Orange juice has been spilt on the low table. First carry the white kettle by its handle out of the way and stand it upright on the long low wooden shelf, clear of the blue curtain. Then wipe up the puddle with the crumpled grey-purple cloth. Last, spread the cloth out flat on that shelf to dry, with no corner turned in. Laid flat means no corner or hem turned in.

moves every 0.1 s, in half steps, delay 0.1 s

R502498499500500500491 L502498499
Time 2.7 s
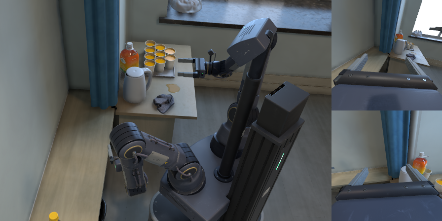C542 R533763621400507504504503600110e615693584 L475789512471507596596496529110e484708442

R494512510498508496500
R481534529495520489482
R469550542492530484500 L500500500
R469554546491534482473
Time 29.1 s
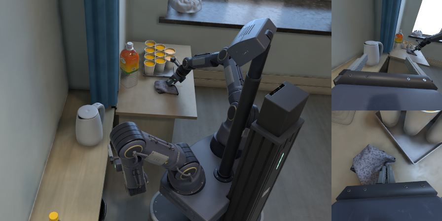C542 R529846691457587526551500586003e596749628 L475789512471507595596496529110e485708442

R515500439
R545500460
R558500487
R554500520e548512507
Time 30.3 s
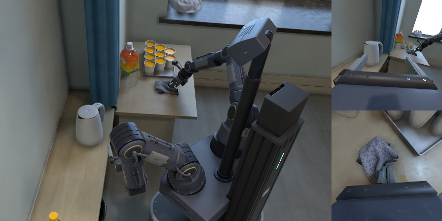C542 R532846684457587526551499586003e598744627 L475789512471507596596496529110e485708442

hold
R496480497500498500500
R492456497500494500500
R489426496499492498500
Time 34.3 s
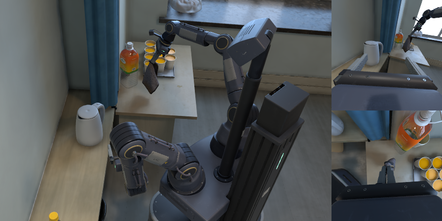C542 R501788664460591497494500600003e585725616 L475789512471507595596496529110e485708442

hold
hold
hold
hold
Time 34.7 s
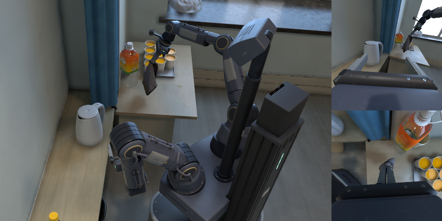C542 R501788664460591497494500600003e585725616 L475789512471507595596496529110e485708442

hold
hold
hold
hold
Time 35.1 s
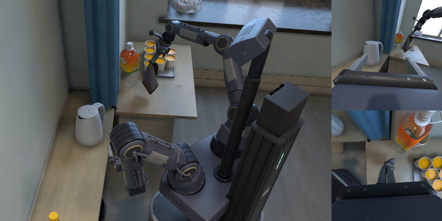C542 R501788664460591497494500600003e585725616 L475789512471507595596496529110e485708442

R537508526502514504500
R575518552503528505500
R600524567502536508500
R596524564502534508500
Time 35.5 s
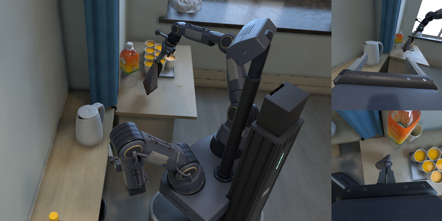C542 R511791671458590503507499600003e590723617 L475789512471507596596496529110e485708442

R596526564501534506500e559500507
R597530566501536506500e555504507
R590540560501534506500e546508507
R586554556503534505500e538516510
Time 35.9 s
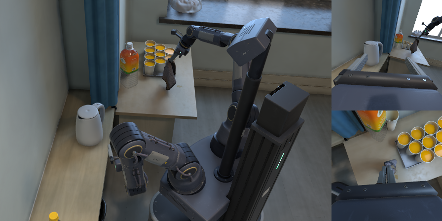C542 R530797684455588515531500595003e603722618 L475789512471507596596496529110e485708442

R568576542502526504500
R551592531502520504500
R529604514501512502500
R515610504
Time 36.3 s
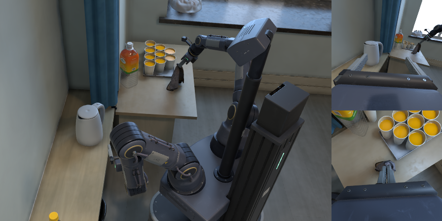C542 R543813693456587523546500589003e609728621 L475789512471507596596496529110e485708442

R505616496
R500610491
R495598485e495558521
R497582479
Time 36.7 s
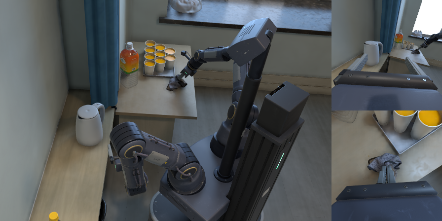C542 R544837692456587523547500588003e608739626 L475789512471507596596496529110e485708442

R516550479501502502500
R536522487
R537508515
R519504544
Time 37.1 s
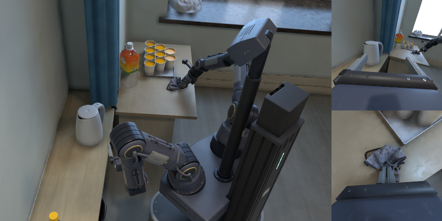C542 R547846689456586524548500588003e611745628 L475789512471507596596496529110e485708442

R487502551
R460502537
R445502505
R447502475
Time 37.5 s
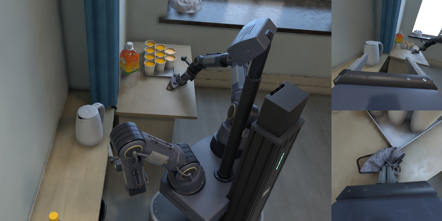C542 R544846697456586524548500588003e608751629 L475789512471507595596496529110e485708442

R473502449
R506500444
R538502464e536480496
R549500496e542500499
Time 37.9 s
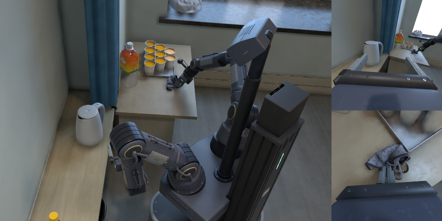C542 R541846688456586524548500588003e605746628 L475789512471507595596496529110e485708442

R530500525e520518504
R496500538e488528508
R461500521e463520507
R442498495e454504502
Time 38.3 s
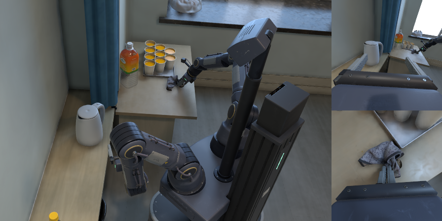C542 R544846693456587524548500588003e609748629 L475789512471507595596496529110e485708442

R432498475e450494498
R432498471e449492496
R434498470e450490493
R434500470e450494493
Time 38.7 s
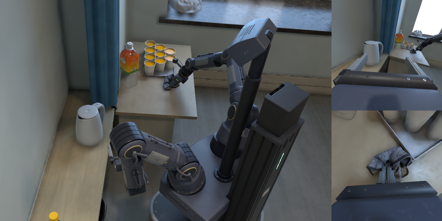C542 R531846689456587524548500588003e600748628 L475789512471507596596496529110e485708442

R435500472e449496492
R438498473e451498491
R460498482
hold
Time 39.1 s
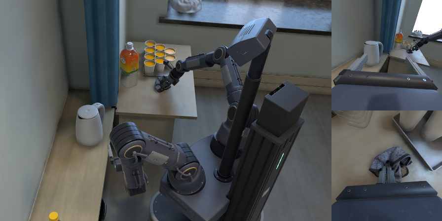C542 R518846683456587524548500588003e589747627 L475789512471507595596496529110e485708442

hold
R500500500500500500500
hold
R499496498
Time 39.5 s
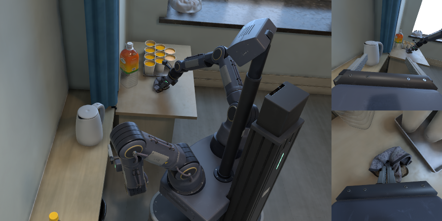C542 R517846683456587524548500588003e588747627 L475789512471507595596496529110e485708442

R495480494500496500500
R487460486499492498500
R479434479499486498500
R473416473499482498500
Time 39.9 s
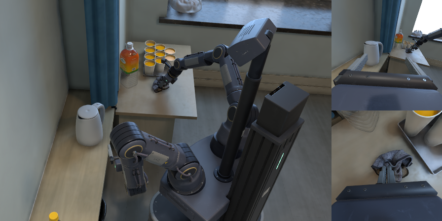C542 R515841681456587522544500590003e588744626 L475789512471507595596496529110e485708442

R472404469499478498500
R471404468498478496500
R471402468498476496500e503460483
R473404469498474496500e504466485
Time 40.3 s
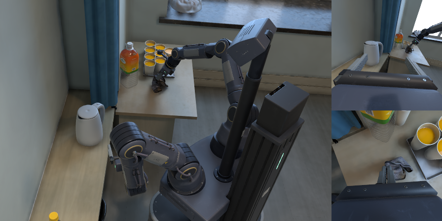C542 R510822675455588515531500595003e588734622 L475789512471507596596496529110e485708442

R477404471499472494500e500472487
R476402469499470494500
R478402469499470494500
R481408471499470494500
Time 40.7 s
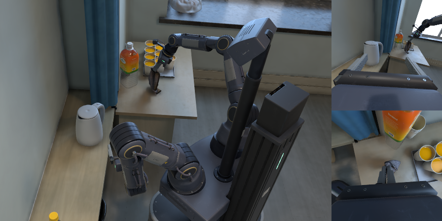C542 R505803669456590505511499599003e588727619 L475789512471507596596496529110e484708442

R484422477499474494500
R488440481498480496500
R495470489499490498500
R498488496500496500500
